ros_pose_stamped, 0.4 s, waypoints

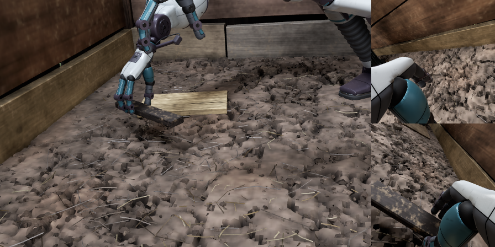R 809 -301 114, 3 4 -100, 95 32 5, 53, tips 21 29 153, 29 103 155, 5 102 154. L 832 11 372, 0 0 -100, -100 0 0, 119, tips 21 14 152, 30 -130 154, 6 -130 154. Camera 1286 886 584, -43 -81 -40, -86 50 -9
right_pose: {position: {x: 0.8088, y: -0.3005, z: 0.1142}, orientation: {x: 0.581, y: 0.813, z: 0.027, w: 0.002}}
right_gripper: {position: 0.0535}
right_thumb: {thumb_x: 0.0213, thumb_y: 0.0285, thumb_z: 0.1527}
right_index: {index_x: 0.0292, index_y: 0.1029, index_z: 0.1547}
right_middle: {middle_x: 0.0053, middle_y: 0.1018, middle_z: 0.1542}
left_pose: {position: {x: 0.8322, y: 0.0114, z: 0.3724}, orientation: {x: 0.707, y: -0.707, z: 0.000, w: 0.000}}
left_gripper: {position: 0.1190}
left_thumb: {thumb_x: 0.0214, thumb_y: 0.0135, thumb_z: 0.1519}
left_index: {index_x: 0.0299, index_y: -0.1296, index_z: 0.1536}
left_middle: {middle_x: 0.0058, middle_y: -0.1301, middle_z: 0.1545}

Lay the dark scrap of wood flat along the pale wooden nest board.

right_pose: {position: {x: 0.6909, y: -0.4022, z: 0.1129}, orientation: {x: 0.392, y: 0.920, z: 0.027, w: -0.009}}
right_gripper: {position: 0.0388}
right_thumb: {thumb_x: 0.0244, thumb_y: 0.0623, thumb_z: 0.1417}
right_index: {index_x: 0.0289, index_y: 0.0783, index_z: 0.1516}
right_middle: {middle_x: 0.0058, middle_y: 0.0884, middle_z: 0.1520}
left_pose: {position: {x: 0.8322, y: 0.0117, z: 0.3722}, orientation: {x: 0.707, y: -0.707, z: 0.000, w: 0.000}}
